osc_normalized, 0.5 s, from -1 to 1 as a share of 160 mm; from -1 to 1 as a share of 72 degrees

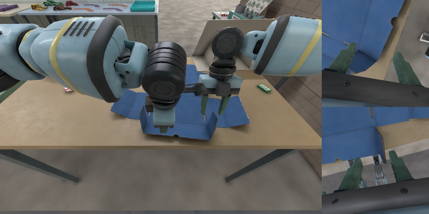R 477 -177 929, -31 -1 -95, -5 -100 3, 50. L 440 -9 939, 25 0 -97, -97 1 -25, 70. Base. Head 0 49. Camera 209 0 1256, 66 0 -75, 0 -100 0

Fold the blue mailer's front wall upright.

[-0.090, -0.088, 0.146, 0.003, -0.270, -0.043, 0.10, 0.035, -0.016, 0.093, 0.001, 0.018, -0.010, -0.27, 0.000, 0.000, 0.000, 0.000, 0.000]
